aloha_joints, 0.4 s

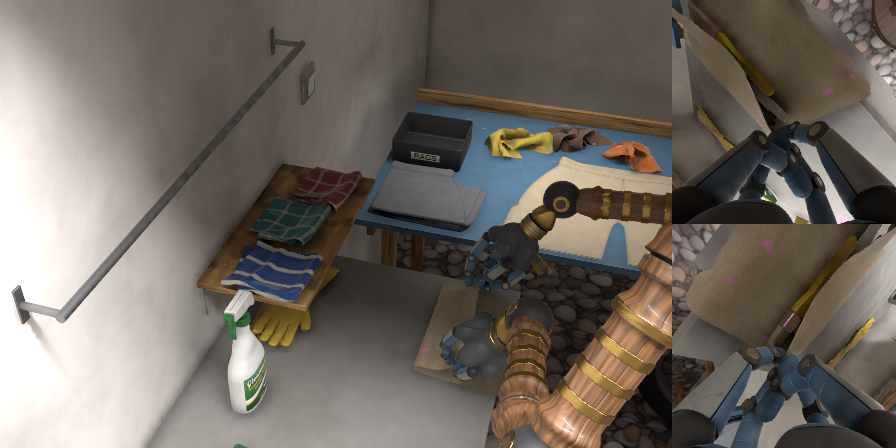R joints -25 -34 27 116 32 -52 -8, 460 -285 956, 56 24 -79, 82 -5 57, 0, tips 0 -6 176, -25 0 113, 0 11 178, 15 0 152. L joints 56 43 -138 114 -3 -62 92, 448 -25 958, 47 -31 -83, -87 -2 -49, 0, tips 0 5 175, -25 0 113, -1 -12 178, 15 0 152. Torso joints 666. Base. Camera 279 1205 2206, 27 -76 -59, -95 -32 -1
[0.982, 0.751, -2.404, 1.991, -0.048, -1.074, 1.607, 0.00, 0.000, 0.005, 0.175, -0.025, 0.000, 0.113, -0.001, -0.012, 0.178, 0.015, 0.000, 0.152, -0.432, -0.587, 0.469, 2.031, 0.560, -0.900, -0.134, 0.00, 0.000, -0.006, 0.176, -0.025, 0.000, 0.113, 0.000, 0.011, 0.178, 0.015, 0.000, 0.152, 0.666, 0.000, 0.000, 0.000]

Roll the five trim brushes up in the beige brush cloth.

[0.985, 0.742, -2.416, 1.967, -0.063, -1.055, 1.614, 0.00, 0.000, 0.003, 0.173, -0.026, 0.000, 0.113, 0.000, -0.003, 0.174, 0.017, 0.000, 0.150, -0.423, -0.600, 0.452, 2.011, 0.568, -0.841, -0.146, 0.00, 0.000, -0.003, 0.174, -0.026, 0.000, 0.114, 0.000, 0.004, 0.174, 0.017, 0.000, 0.150, 0.666, 0.000, 0.000, 0.000]
